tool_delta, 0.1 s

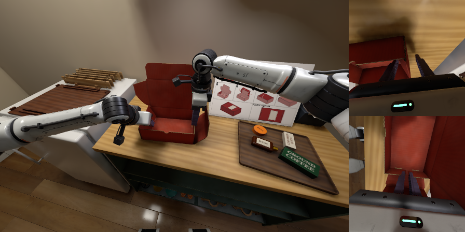R 91 380 369, 0 100 1, 14 -1 99, 14. L -142 419 390, 7 82 57, -99 0 12, 61. Base. Head 0 43. Camera 457, 0 69 73, 100 0 0

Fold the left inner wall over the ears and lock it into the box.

R499499509501500500502 L500501502500500500460 B500500500
